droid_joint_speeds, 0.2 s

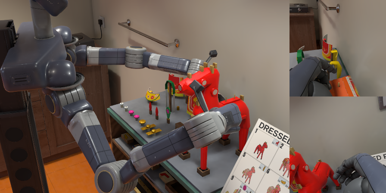R joints 62 64 -24 69 98 -96 11, 508 -378 338, 3 86 -51, 99 4 13, 29, tips 15 25 124, 21 69 125, 4 69 125, -12 70 122, -28 72 109. L joints -5 83 -81 41 28 -108 158, 682 127 189, 61 20 -77, 30 -95 0, 62, tips 15 6 124, 15 -100 125, 6 -44 75, -10 -40 66, -22 -39 60. Torso joints 512. Base. Camera 134 -1200 832, 18 88 -44, 98 -21 -4

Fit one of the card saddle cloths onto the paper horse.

[0.00, 0.00, 0.00, 0.00, 0.00, 0.00, 0.00, 0.69, 0.000, 0.000, 0.000, 0.000, 0.000, 0.000, 0.000, 0.000, 0.000, 0.000, 0.000, 0.000, 0.000, 0.000, 0.000, 0.00, -0.04, 0.01, -0.08, -0.01, 0.13, -0.03, 0.35, 0.000, 0.000, 0.000, 0.000, 0.000, 0.000, 0.000, 0.000, 0.000, 0.000, 0.000, 0.000, 0.000, 0.000, 0.000, 0.000, 0.000, 0.000, 0.00]
